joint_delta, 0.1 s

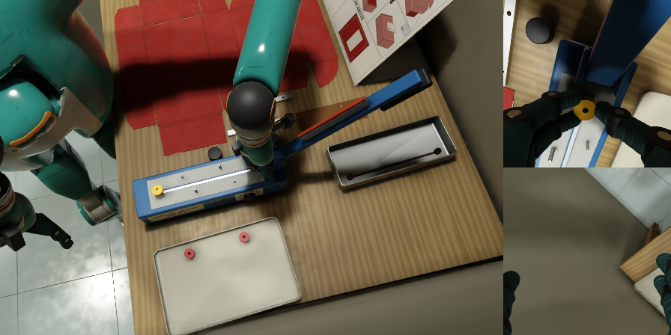R joints 121 41 -83 110 101 -107 -18, 391 -90 285, 20 -43 -88, -27 84 -48, 126, tips 0 -75 146, 12 74 147, -12 74 147. L joints 61 80 -55 116 -95 83 42, 406 315 98, 1 0 -100, 99 -13 1, 11, tips 0 15 145, 12 -12 146, -12 -13 146. Torso joints 474. Base. Camera 643 172 829, -30 17 -94, 58 81 -5

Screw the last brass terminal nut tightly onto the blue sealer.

L501499497502497496243489t500491497i500507497m500508497 B500500500
